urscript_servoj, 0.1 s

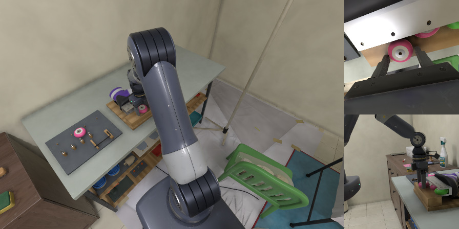R joints 7 48 81 1 51 -22, 544 -43 72, 1 -1 -100, 24 -97 1, 66. Torso joints 511. Base. Camera -5 143 720, 52 -36 -78, -55 -83 1
servoj([0.1304, 0.8304, 1.4194, 0.0181, 0.8889, -0.3837])
rq_move(101)
set_torso([0.511])
set_base([0.000, 0.000, 0.0000])

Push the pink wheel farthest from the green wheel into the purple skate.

servoj([0.1473, 0.7897, 1.4966, 0.0191, 0.8523, -0.4013])
